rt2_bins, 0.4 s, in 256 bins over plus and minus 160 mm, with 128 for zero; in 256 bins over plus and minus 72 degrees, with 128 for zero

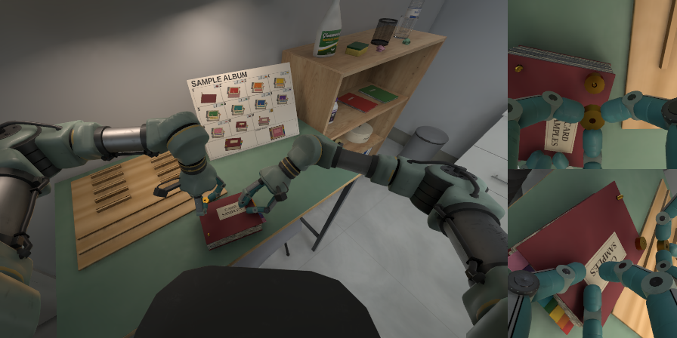R 427 44 64, -33 70 -64, 64 66 39, 16, tips 0 -16 146, 14 8 147, -14 8 147. L 418 159 82, 1 0 -100, 39 92 0, 17, tips 0 17 131, 15 -8 131, -14 -8 131. Base. Camera 105 5 560, 68 4 -73, 5 -100 0

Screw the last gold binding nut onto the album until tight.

0 128 128 128 128 128 128 215 128 128 129 128 128 128 128 128 128 89 112 120 128 128 153 250 128 128 128 128 128 128 128 128 128 128 128 128
